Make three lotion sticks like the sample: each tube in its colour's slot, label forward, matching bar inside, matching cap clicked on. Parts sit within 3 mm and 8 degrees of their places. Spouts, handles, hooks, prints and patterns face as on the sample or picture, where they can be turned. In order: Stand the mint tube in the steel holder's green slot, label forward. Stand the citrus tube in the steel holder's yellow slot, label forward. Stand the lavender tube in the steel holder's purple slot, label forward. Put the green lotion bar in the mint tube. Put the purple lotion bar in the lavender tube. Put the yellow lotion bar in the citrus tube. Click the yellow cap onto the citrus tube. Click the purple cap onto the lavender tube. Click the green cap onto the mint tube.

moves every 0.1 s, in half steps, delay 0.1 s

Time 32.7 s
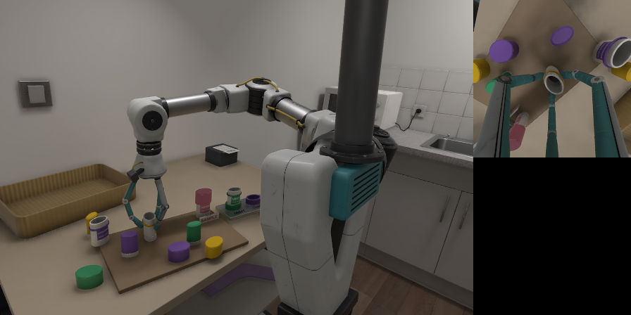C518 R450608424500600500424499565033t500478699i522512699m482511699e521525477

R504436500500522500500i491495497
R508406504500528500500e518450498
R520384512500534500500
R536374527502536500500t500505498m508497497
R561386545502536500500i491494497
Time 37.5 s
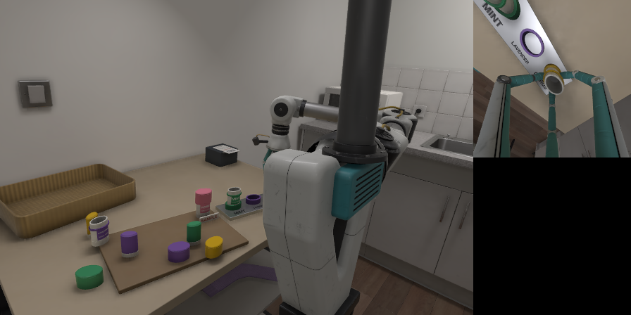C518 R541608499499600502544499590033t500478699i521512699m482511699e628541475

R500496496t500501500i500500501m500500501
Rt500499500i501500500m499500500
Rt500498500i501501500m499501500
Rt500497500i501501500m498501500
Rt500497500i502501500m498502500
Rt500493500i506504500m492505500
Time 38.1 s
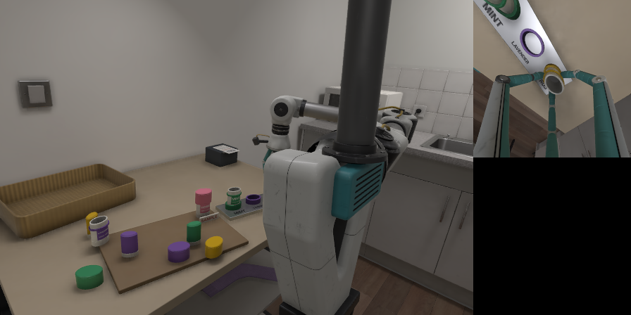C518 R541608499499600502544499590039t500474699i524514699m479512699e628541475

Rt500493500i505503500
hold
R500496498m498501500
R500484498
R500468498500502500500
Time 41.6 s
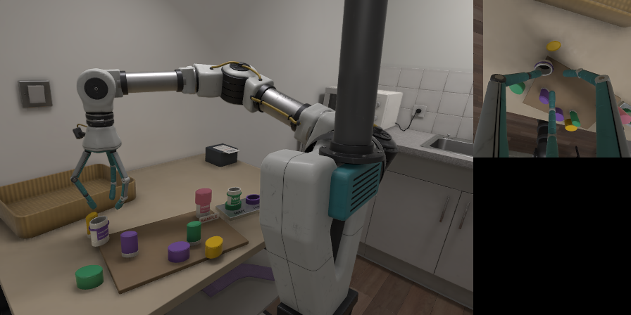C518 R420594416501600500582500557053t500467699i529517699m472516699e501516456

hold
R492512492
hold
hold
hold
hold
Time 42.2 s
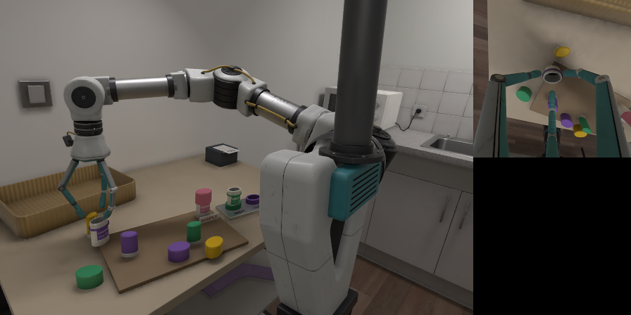C518 R418596415500600500583500556053t500467699i529517699m472516699e499517454

R500512498
R500526498
R500544498
R500552498
R500550498
R500542498t500502500i498499500m502499500
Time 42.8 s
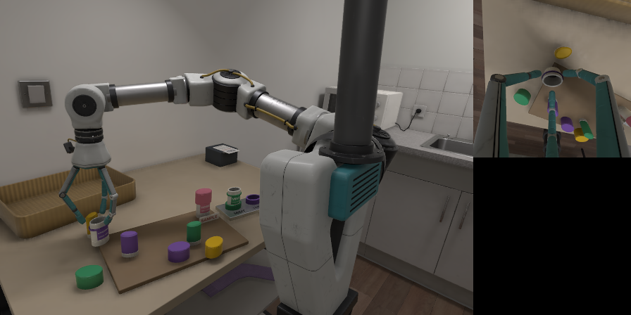C518 R418603415500600500583500556053t500467699i529517699m472516699e498521455

R500530498t500507500i493496500m507496500
R502520496t500501500i498499500m502499500
Rt500505499i493496498m507496498
R500504498t500503500i497498500m503498500
R500500498
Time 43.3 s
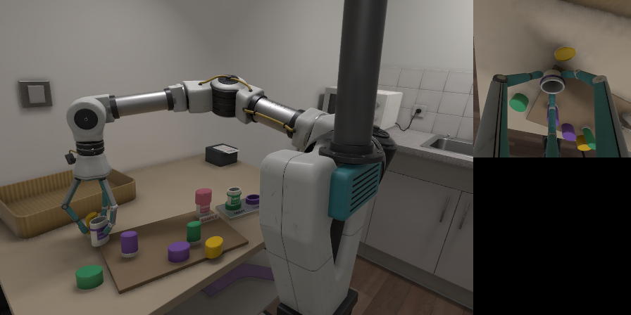C518 R418608415500600500583500556040t500473699i522513698m478513698e497524455

Rt500503501i502501501m498501501
Rt500501500i498499500m502499500
Rt500504499i493496498m508496498
Rt500507498i489493497m511494497
hold
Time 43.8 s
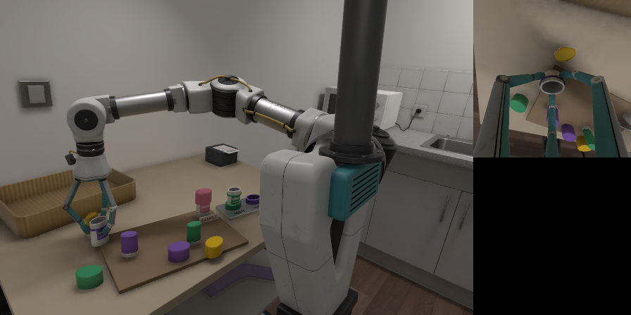C518 R418608415500600500583500556034t500477699i521511699m480512699e497524455

R500496498t500507498i489495497m510494497
R500486498500502500500m511494497
R502470498500504500500
R508440502500508500500i489495497m512493497
R516414508500510500500
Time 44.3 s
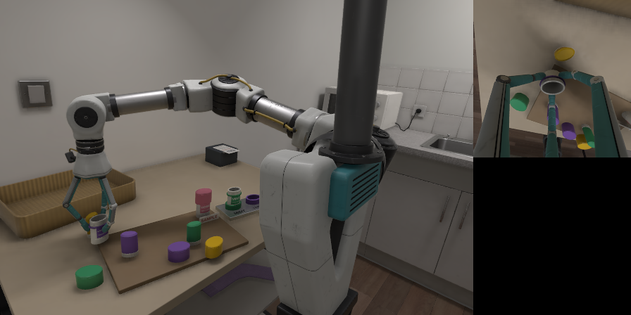C518 R419603415500600500584500554033t500478698i520511699m479511699e498522455

R536396523500512500500t500507499i488495497
R557392537500512500500m513493496
R581402553502514500500
R599418565500512498500t500507498m514493496
R611438572500512498500e605460572
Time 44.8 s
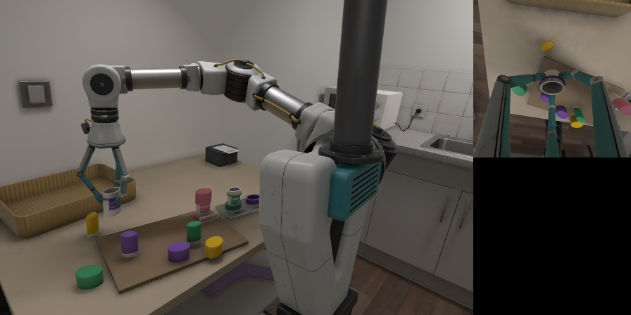C518 R430586423499600500588501547033t500478699i520511699m479511699e510511464

R615454578500512498500t500508498i487495496m515493495
R619468580500514498500
R621478580500514498500i486494496m515492495
R623486580500514498500
R623492582500512498500
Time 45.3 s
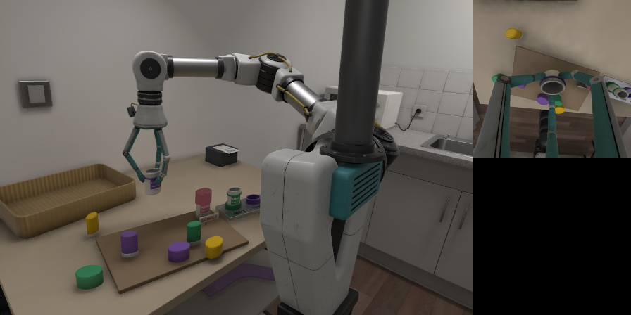C518 R453580439499600500592501539033t500478699i520511699m479511699e533507478

R623494582500512498500e637510552
R623496582500512498500
R623496580500512498500
R623498580500512498500i487495496
R623498580502514498500
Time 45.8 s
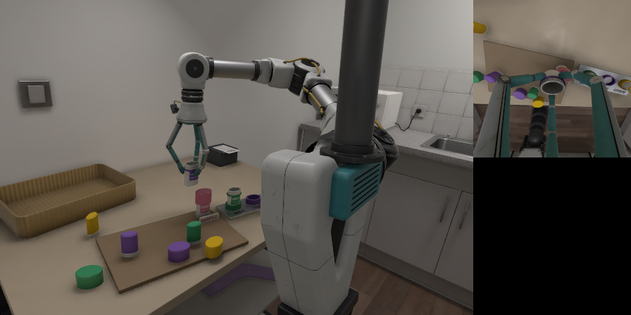C518 R479579457499600500595501530033t500478699i520511699m479511699e560510487

R623498582502514500500e646532514
R623498582502514500500e644536506
R623498582500512500500e644540498
R623500580500512498500e636546492
R621506580500512498500e628546484
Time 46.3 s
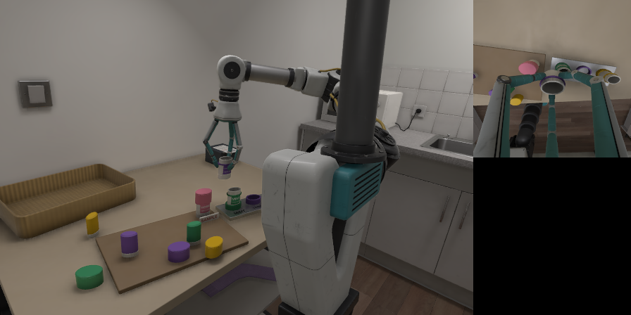C518 R503579474499600500598501522033t500478699i520511699m479511699e588517488

R617526576500512498500
R607548570500512498500
R583574555500512498500i486496496m515493495
R559590537500512498500
R534582520502512498500
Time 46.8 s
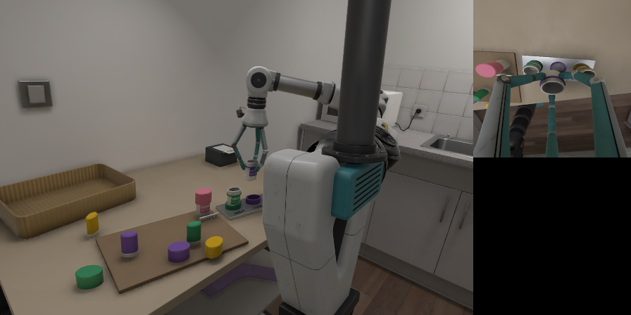C518 R520589486499600499599501514033t500478699i519512699m479512699e608528484

R516562508502510500500
R506536502
hold
hold
hold
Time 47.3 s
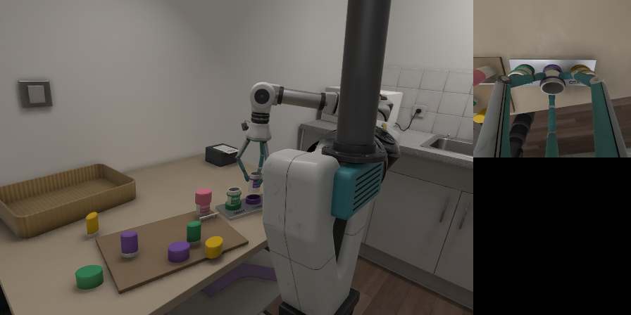C518 R522598487499600500599501510033t500478699i519512699m479512699e611531484

hold
Rt500506498i487495496m515494495
R500498496500500498500
R498506496500498496500
R496514498498494492500i486495496m516493495
R496522498
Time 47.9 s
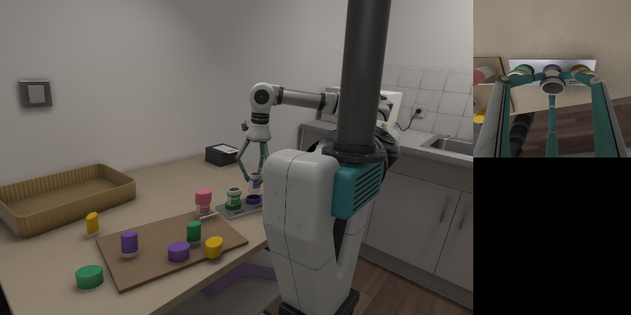C518 R522598487501600500599499510033t500478698i519512699m479512699e610531484

R498526498
R500526498
R502524498
R500524498
R500526498
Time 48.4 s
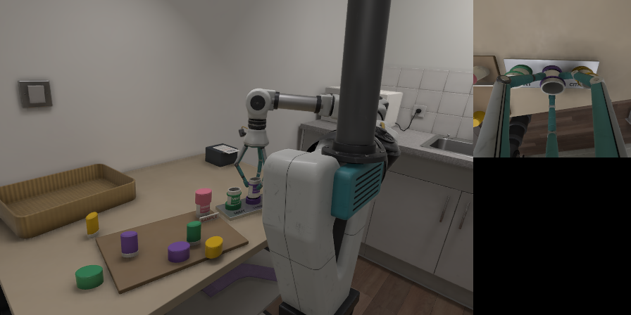C518 R522604487503600499599497513033t500478698i519512699m479512699e609532485

R500524496
R500520496
R500512496
hold
hold
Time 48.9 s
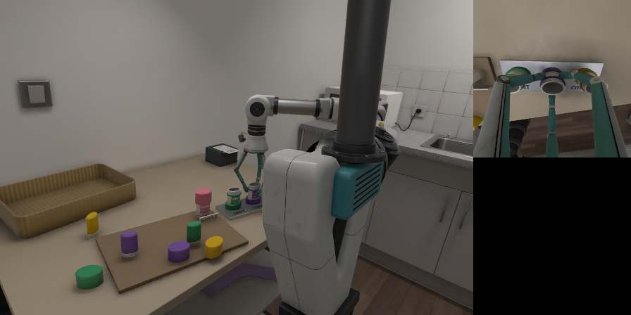C518 R522608487503600499599497513033t500478698i519512699m479512699e609533485

hold
Rt500503499i493497498m509496497
R500496498t500499500i500500501m500500501
Ri501501500m499501500
Rt500499500i501501500m499501500
Rt500498500i501501499m499501499
Rt500497500i502501500m498501500
Rt500493500i507504500m494503500
Rt500493501m495503500
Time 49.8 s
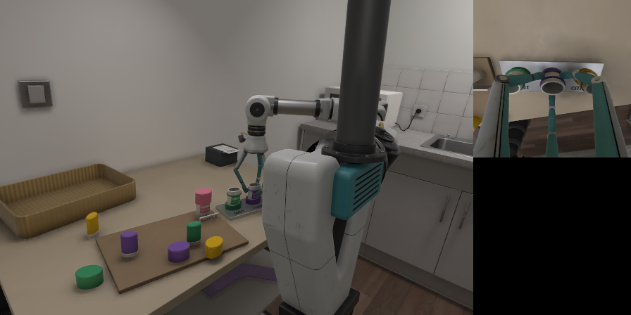C518 R522608488503600499599497513040t500474698i522513699m476513699e609533485

hold
R500494496t500497501
R500486496i501500500
R500472496
R500444496500506500500e502484496
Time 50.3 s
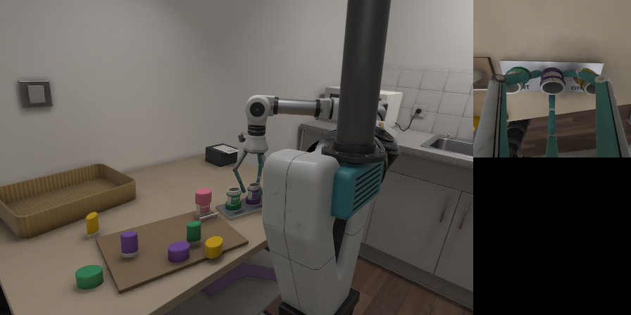C518 R522607487503600499599497513053t500467700i528517699m472516699e609533485

R496420492500516500500e500474496
R482408470502528500500
R467414444502538500500t500503500i498499500m502499500
R451432415502544500500t500505500i496498500m504498500
R439450397502546500500t500505500
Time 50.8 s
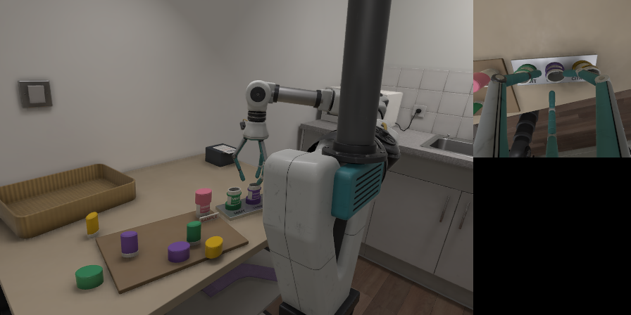C518 R519593483502600499600498498051t500469700i528516699m472516699e604527486

R434466387502546500500t500504500i496498500m504498500
R430478383502548500500t500504499i496497499m504498499e416456515
R430486381500548502500t500508498i491494498m509495498e410454509
R430492379500548502500t500499500i500499500m500500501e408454507
R432496379500548502500t500497501m498501501e400454501
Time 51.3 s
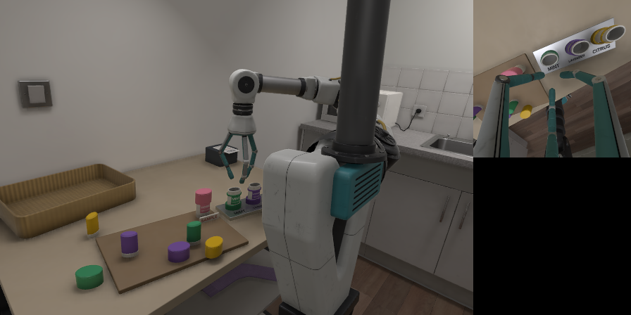C518 R506587462502600500594498467031t500478698i519511698m481511698e586517488

R432500379500550502500
R430502381500550502500i501501501
R430504379500550502500
R430510381500548502500
R432518383500548502500e378466470
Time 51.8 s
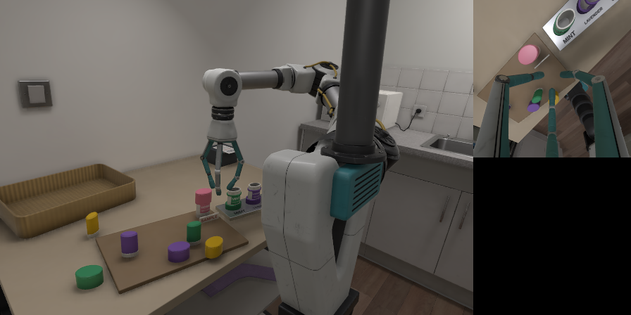C518 R492588439501600501578499438039t500474699i523513700m478513699e562508486

R438530391500548502500e384472466
R447538405500548502500
R463540431500542502500
R479536458500536502500
R490524480498524502500
